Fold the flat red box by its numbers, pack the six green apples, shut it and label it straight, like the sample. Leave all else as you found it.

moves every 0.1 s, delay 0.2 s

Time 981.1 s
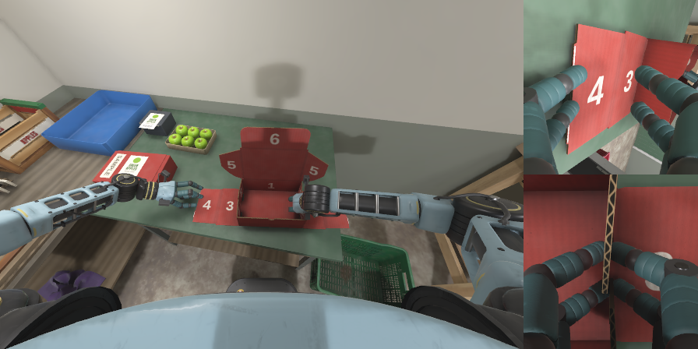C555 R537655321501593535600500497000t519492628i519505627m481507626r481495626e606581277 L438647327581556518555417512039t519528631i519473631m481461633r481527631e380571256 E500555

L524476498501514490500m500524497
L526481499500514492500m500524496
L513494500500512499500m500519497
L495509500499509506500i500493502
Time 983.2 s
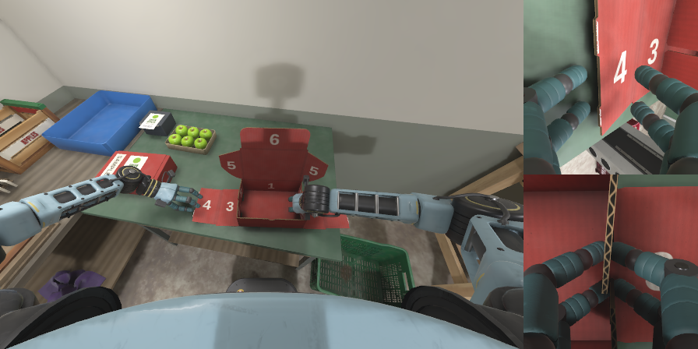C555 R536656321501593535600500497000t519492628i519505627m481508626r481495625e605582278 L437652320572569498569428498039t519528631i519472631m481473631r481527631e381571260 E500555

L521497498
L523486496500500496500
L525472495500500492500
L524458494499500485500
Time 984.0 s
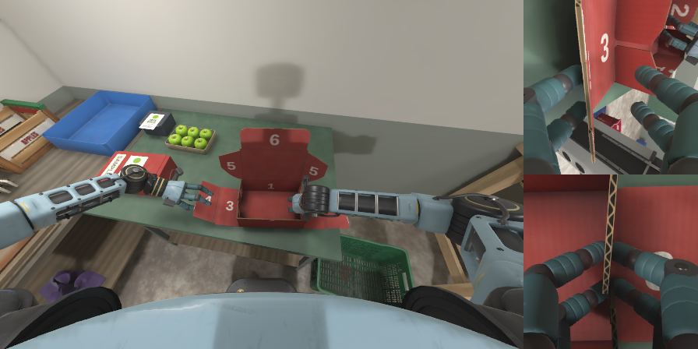C555 R536656321501593535600500497000t519492628i519505627m481508626r481495625e605582277 L452636317585553498553415499040t519528631i519472631m481472631r481527631e379568258 E500555

L542458498499501471500
L547468498499500473500
L549479498499500476500i500502500
L546496498499500482500e517525515
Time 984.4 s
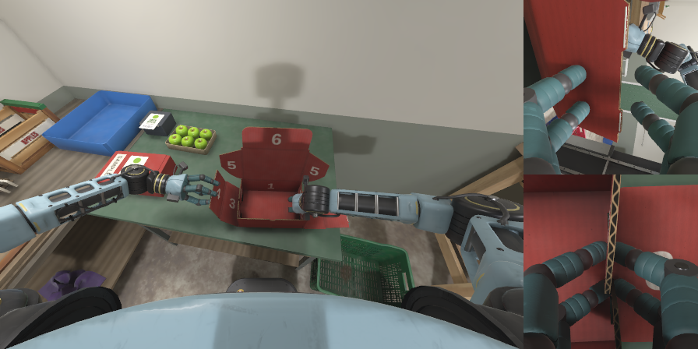C555 R536656321501593536600500497000t519492628i519505627m481508626r481495625e605582277 L465620316597522497522402500040t519528631i519472631m481472631r481527631e380572258 E500555

L540511498500500490500i500502500e518523517
L525524499501500505500
L511530499502499520500
L500529500504499529500
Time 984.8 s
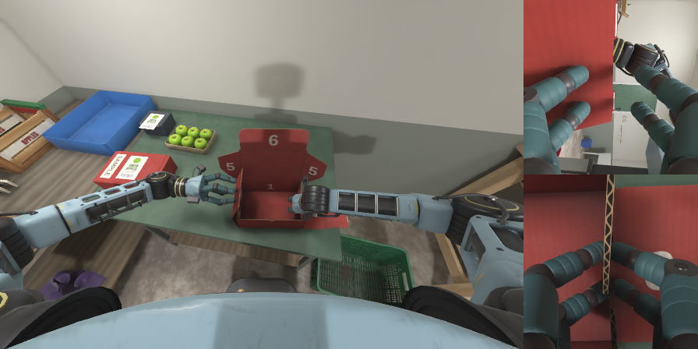C555 R536656321501593536600500497000t519492628i519505627m481507626r481495625e605582277 L479622315600509496509400500037t519528631i519475631m481473631r481527631e385579263 E500555

L496527500507498532500
L498525500511498533500i500497501
L503524499515497532500i500495501m500495501
L507519500516496529500i500492502
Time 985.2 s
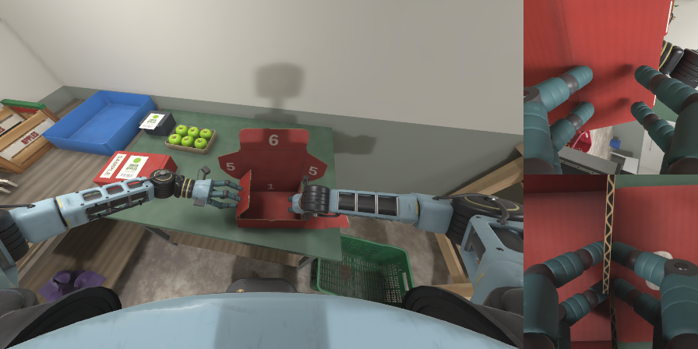C555 R536656321501593536600500497000t519492628i519505627m481508626r481495625e605582278 L478632316591542500542410494032t519528631i519479630m481477630r481527631e384573265 E500555

L509515500515495526500i500483504m500498500e506468524
L509512500513495523500i500475507e512464531
L510511500511496522500i500468508r500496500e514474529
L509510501510495522500i500463509e512495519
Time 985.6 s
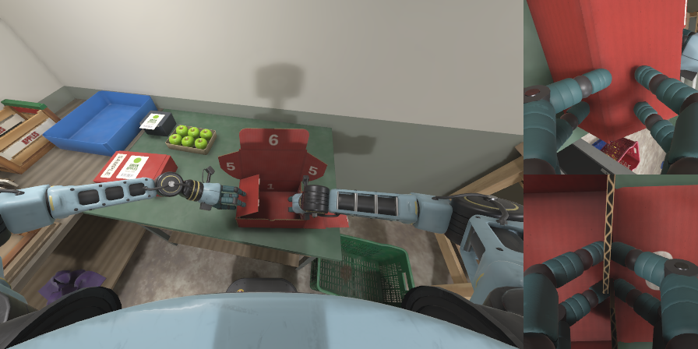C555 R536656321501593536600500497000t519492628i519505627m481508626r481495625e605582278 L480637316572568514569430482018t519528631i519494623m481472631r481530631e384563272 E500555

L509511503509494523500t500499500i500459509m500501500r500495500
L509514505509491526500i500456508r500498500
L508517508509489528500t500498500i500466509m500502500r500498500
L508520510509487528500i500467509
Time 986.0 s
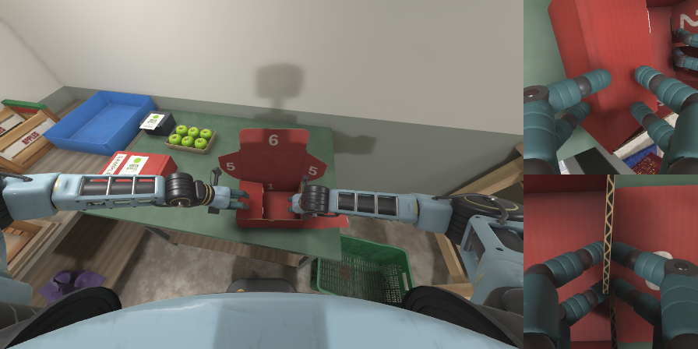C555 R536656322501593536600500497000t519492628i519505627m481507626r481495625e605582279 L481638316551582528586453480019t519527631i519492624m481473631r481526631e388562278 E500555

L507523512508487528500t500497500i500473509m500503500r500498500
L505525514507488525500t500498500i500481508
L503526515506489522500t500497500i500479511m500503500r500499500
L500526516506491517500t500497499i500486510m500504499r500494498
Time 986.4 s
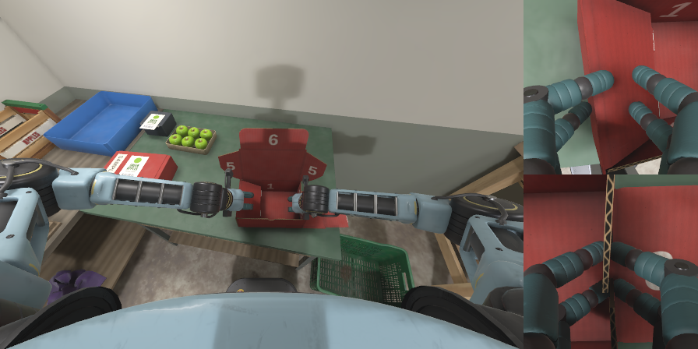C555 R536656322501593536600500497000t519492628i519505627m481507626r481495625e604582279 L482641319519588544598485489013t519524631i519496620m481475631r481525631e401567289 E500555

L497522515507494513500t500495498i500486511m500509497r500490497
L494521514508497508500t500495498i500486512m500512497r500488497
L492520515508498505500t500495498i500485512m500512497r500489497
L492519513505499503500t500496499m500513497r500489497
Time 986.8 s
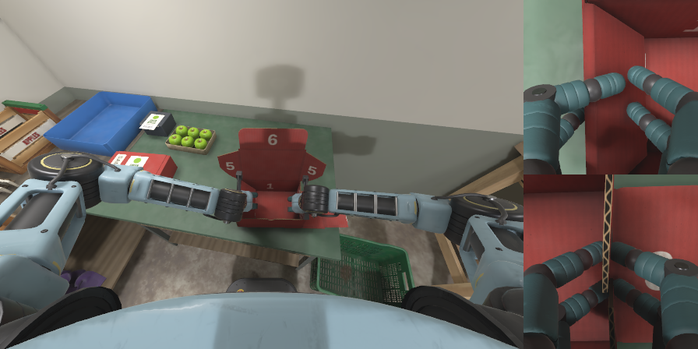C555 R535656322501593536600501497000t519492628i519505627m481507626r481495626e604582279 L482644323500584554600503496000t519520630i519504616m481475630r481521630e411571295 E500555

Li500483513
Lt500504502i500470517m500501501r500503502
Li500470518m500500502r500505503
L495517507i500460519r500506503
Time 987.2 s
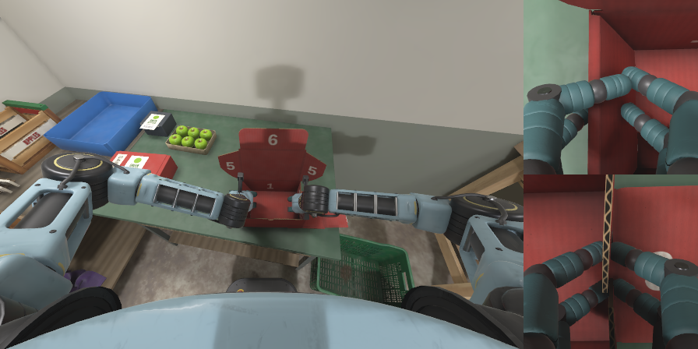C555 R535656322501593536600501497000t519492628i519505627m481507626r481495626e604582279 L482645325497581559600506496000t519517629i519507614m481479630r481517629e412572295 E500555

Li500460519r500504502
Li500451518
Li500450517m500504499
Li500446515m500505499
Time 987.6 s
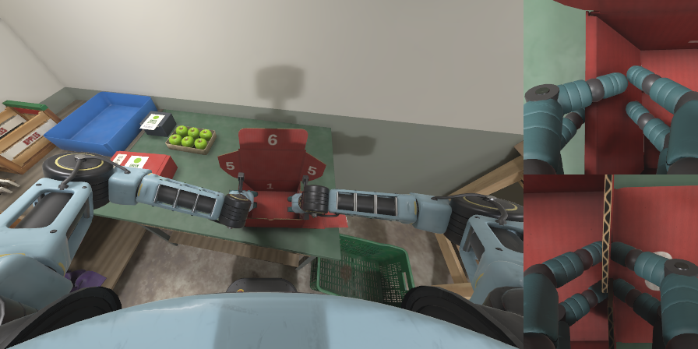C555 R535656322500593536600501497000t519492628i519505627m481507626r481494626e603582280 L482644325497580559600506496001t519521631i519504618m481476632r481523632e412572296 E500555

Lt500498501i500452515r500499500
L490520506t500497499i500480512m500511497r500491497
R498502503499500500500 L498502504499500500500t500491497i500491508m500521493r500481494
Lt500493497i500490508m500519494r500484494
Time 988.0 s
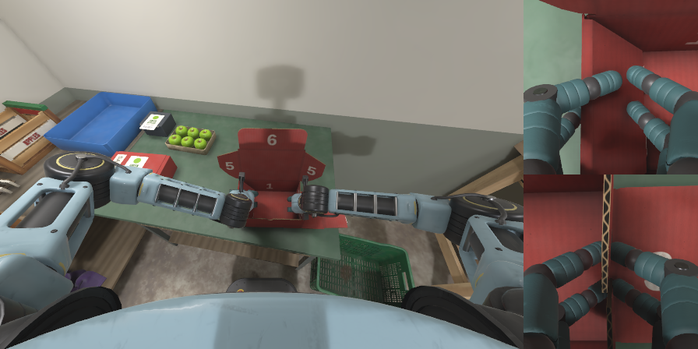C555 R535656322500593536600501497000t519492628i519505627m481506626r481494626e603582279 L482644325497580560600507496002t519520631i519501620m481474632r481523632e412572296 E500555

Lt500499500i500483510m500510497r500493498
Lt500505502i500478510m500505499r500504501
Lt500506502i500477510m500504499r500506502
Li500473510m500506499r500506502
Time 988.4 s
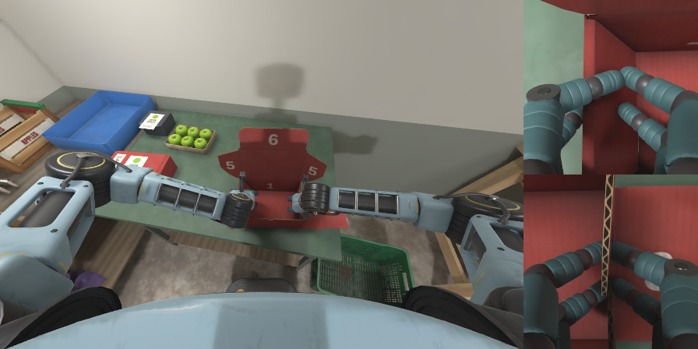C555 R536656321500594534600501497000t519492628i519505627m481507627r481494626e604581278 L483643324497580560600508495000t519516630i519501622m481474632r481516630e414572294 E500555

R499502500 Li500471510m500509498r500505501
Li500468509m500512497
Lt500499500i500470509m500511497
R500503500502500499500 L493502503498497498500t500497499i500489506m500512496r500494498
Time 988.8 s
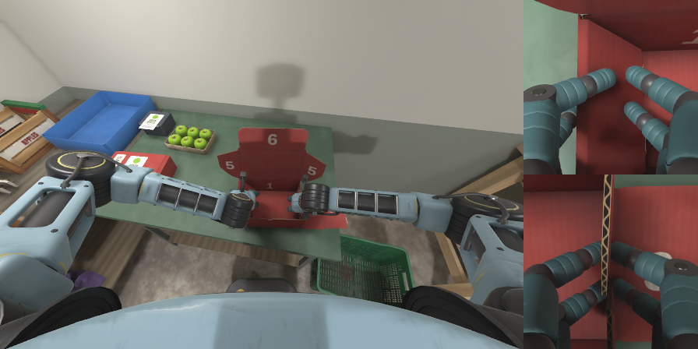C555 R535656321500594534600502497000t519492628i519505627m481507627r481494626e604582278 L483643324497580560600507495008t519520631i519496625m481470633r481522631e414572294 E500555

R500504500 L489499507496493496500t500490497i500502501m500523493r500482494
R500506500 L487496509495489494500t500484494i500511496m500533488r500473489
R500508500 L489493507497486495500t500479490i500518489m500542480r500465481
L492492505500485496500t500505502i500477508m500507499r500505502
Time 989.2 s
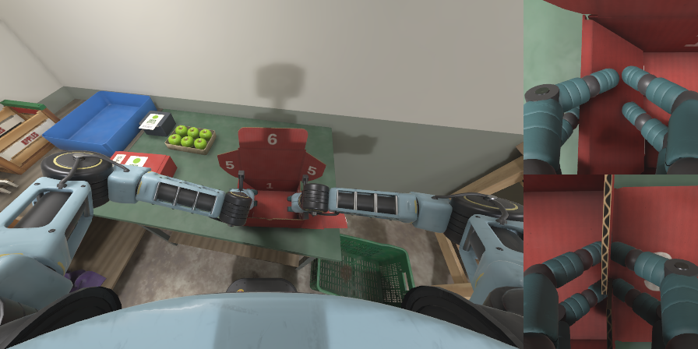C555 R535656321500594535600501496000t519492628i519505627m481507627r481494626e604582278 L482643325497582557600504500000t519513629i519503623m481476631r481513629e412571294 E500555

R501509499 L495491504501483497500t500506502i500469510m500504500r500513505
L495493503500484498500i500464511r500516505
L495496503500487499500t500504502i500463510r500513504
L497501502498492499500t500502501i500466507m500507499r500509502
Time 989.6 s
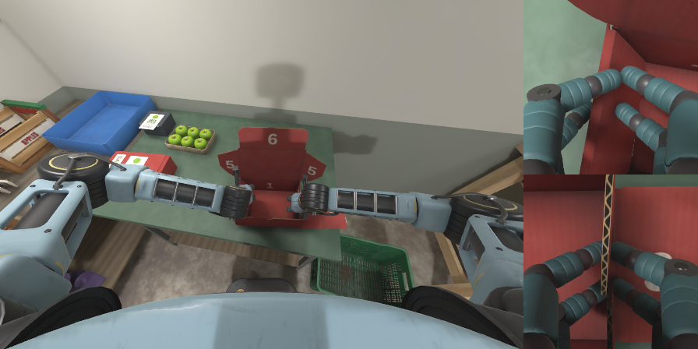C555 R535656321500594535600501496000t519492628i519505627m481506626r481494626e604582278 L480640327490582557598499518008t519518630i519494626m481477632r481518631e412572294 E500555

L500501502497496499500t500503500i500494501m500504499r500507501
L501502502493500499500t500501500i500508499
L501504502489504498500i500513498m500502499r500501500
L500505502488505498500i500510499r500499500
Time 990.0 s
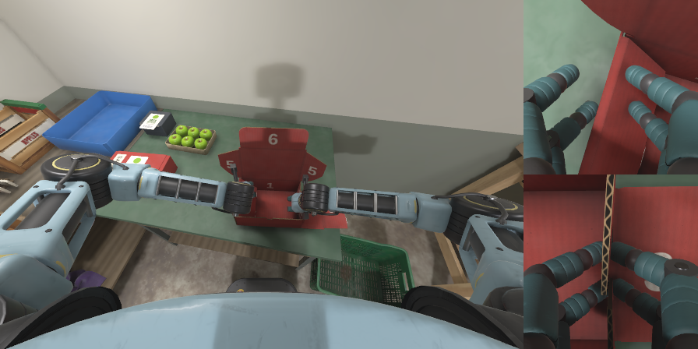C555 R535656321500594534600501496000t519492628i519505627m481507627r481494626e604582278 L479640327488584553597499524035t519521631i519469633m481481632r481526632e413572294 E500555

Lm500501499r500497500
Lr500496500
L501501500m500500499r500495499
Lr500494499
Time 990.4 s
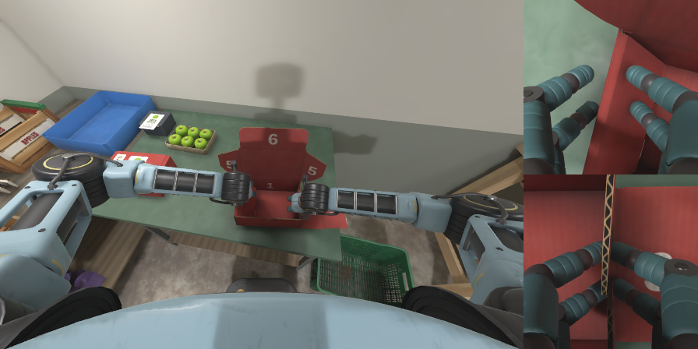C555 R535656321500594534600501496000t519492628i519505627m481507627r481494626e604582278 L480641327492589544598499520026t519520631i519479631m481481631r481526632e411571293 E500555

hold
Lr500494499
Lm500501500r500494499
Lt500501500i500499500r500495499
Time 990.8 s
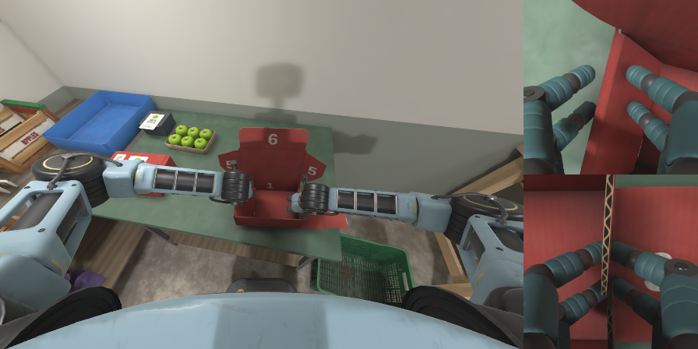C555 R535656321500594534600501496000t519492628i519505627m481507627r481494626e604582278 L480641327492589544598499520025t519520631i519479631m481479631r481523632e411571293 E500555

L501503499498502499500m500501500r500495498
L501506500496506499500r500495498
L502509498496510499500m500501500
L502511495498513500500
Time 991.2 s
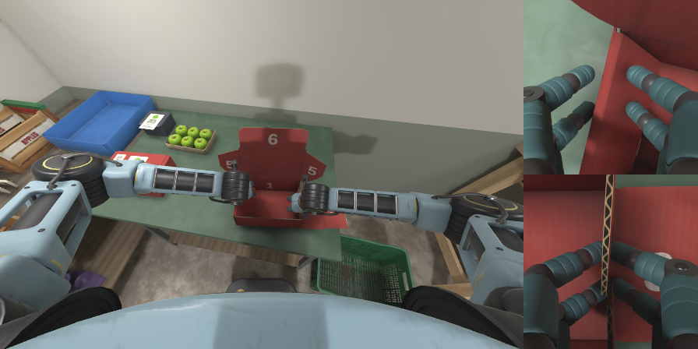C555 R535656321500594534600501496000t519492628i519505627m481507627r481494626e604582278 L480642327493590543598499517027t519521631i519479632m481478631r481521631e411571293 E500555

L501512492502513501500
L501514490505511502500r500498499
L500514491508508503500r500499500
L499513494509506503500i500501500r500498500
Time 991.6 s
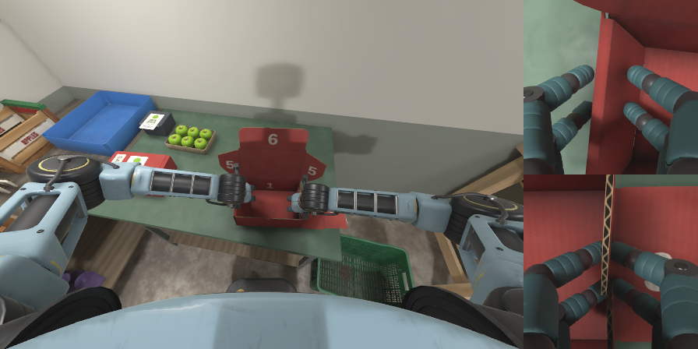C555 R535656321500594534600501496000t519492628i519505627m481506627r481494626e604582278 L481646325499590544600500503027t519521631i519478632m481478631r481520630e409572292 E500555

L498510498510505503500m500502499r500499500
L497508502510503503500m500501500
L497506503508501502500
hold
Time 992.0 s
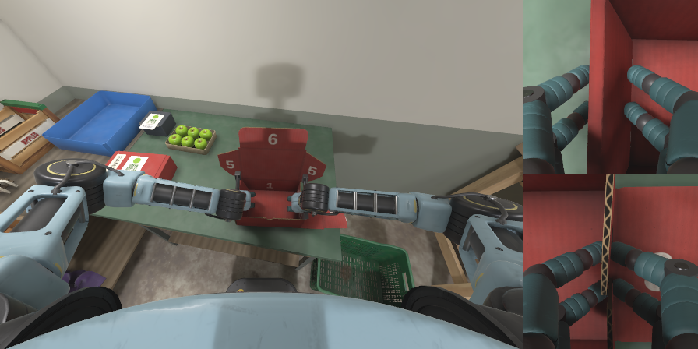C555 R535656321500594534600501496000t519492628i519505627m481506627r481494626e604582278 L480649324499585553600503497026t519521631i519479632m481480631r481521630e410574291 E500555

L499502503m500499500
L499501502r500497500
hold
hold
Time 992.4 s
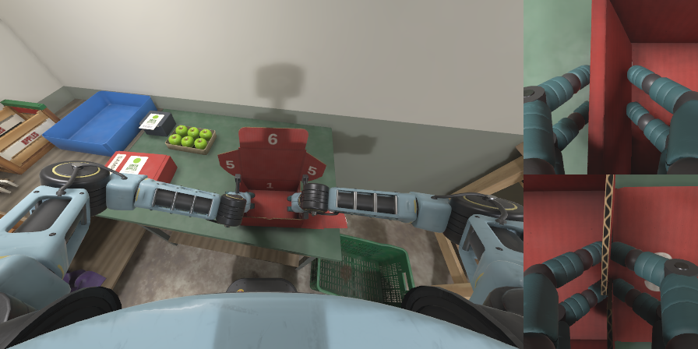C555 R535656321500594534600501496000t519492628i519505627m481506626r481494626e604582278 L480650325498582557600504497026t519521631i519479631m481479631r481522631e410575291 E500555

L498502502t500498499i500502499m500501500r500499500
L496503503t500493498i500510497m500509498r500491498
L495504504501501500500t500485494i500523491m500522492r500479492
L494504504t500478490i500533482m500533483r500465483
Lt500477488i500535478m500533480r500460477
L495504504500500501500m500531481
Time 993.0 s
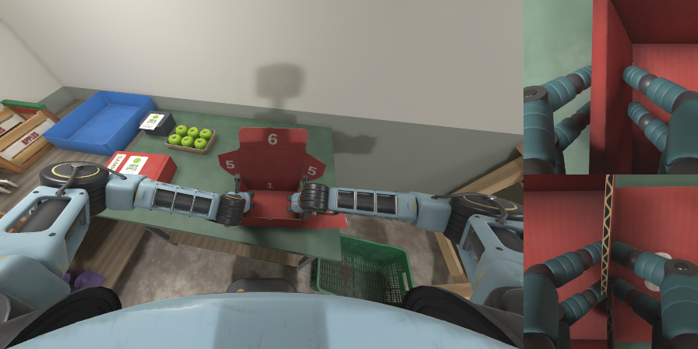C555 R535656321500594535600501496000t519492628i519505627m481506626r481494626e604582278 L479650325499582557600503496015t519516629i519485630m481485630r481523631e409575291 E500555

Lt500481491i500531480m500528483r500466481
Li500527483m500524485r500476487
hold
hold
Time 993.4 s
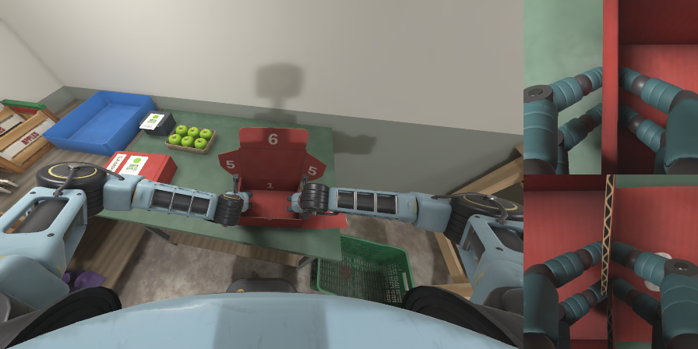C555 R535656321500594534600501496000t519492628i519505627m481506626r481494626e604582278 L478651326499582557600504496003t519510627i519491627m481492627r481511627e409575291 E500555

hold
L500502502
hold
hold
L500503502
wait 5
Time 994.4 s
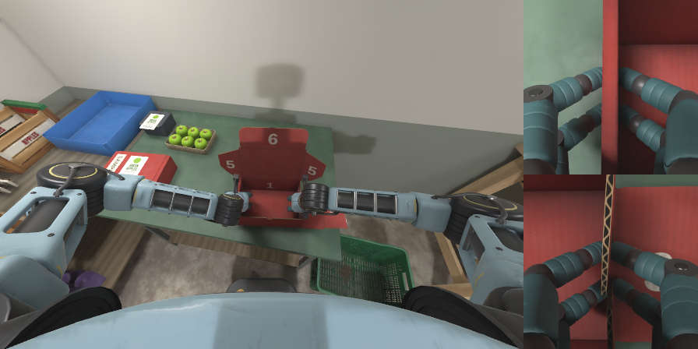C555 R535656321500594535600501496000t519492628i519505627m481506626r481494626e604582278 L478651326499582557600504496003t519510627i519491627m481492627r481511627e409575291 E500555

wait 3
Li500527482
hold
L500505502
L500507502
L500510502
L500512502
L500513502m500525484r500474484
hold
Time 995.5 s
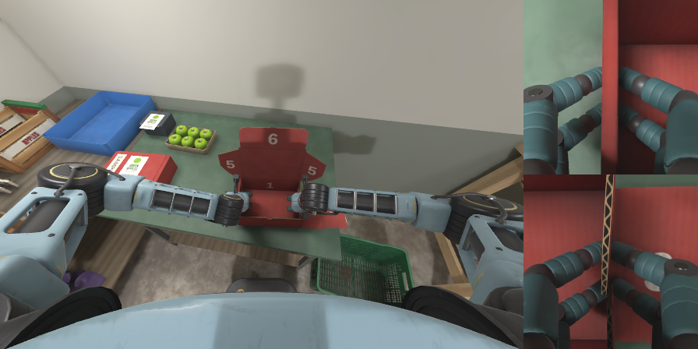C555 R535656322500594535600501496000t519492628i519505627m481506626r481494626e604582279 L478651326499582558600504496003t519510627i519491627m481492627r481511627e409576291 E500555

hold
hold
Rt500511494i500481489m500480489r500519490 L499514502499500501500t500489495i500521488m500518489r500480490
Rt500508496i500486492m500485492r500515493 L499515502499500502500t500492497i500516492m500514493r500485493
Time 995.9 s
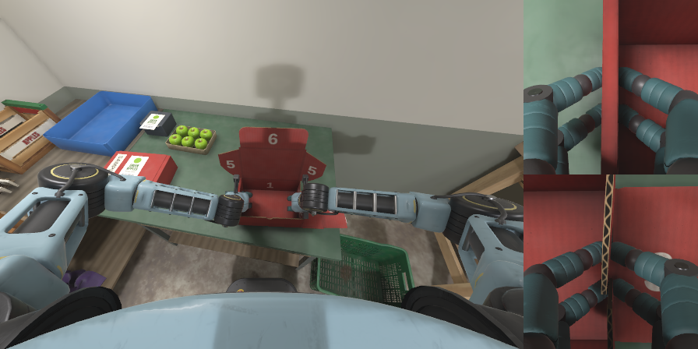C555 R535656322500594535600501496000t519492628i519505627m481506626r481494626e604582279 L478651327499581558600504496003t519510627i519491627m481492627r481511627e409576291 E500555

Rt500506498i500489495m500488495r500511496 Lt499495498i500513494m500510495r500489495
Rt500504498i500492496m500491496r500509497 Lt499496499i500510496m500507497r500491497
Rt499503499i500494497m500493498r500507498 L498514502498500501500t499498500i500509497m500506498r500493498
Rt499502499i500495498m500494499r500505499 Lt500499500i500507497m500504499r500494499
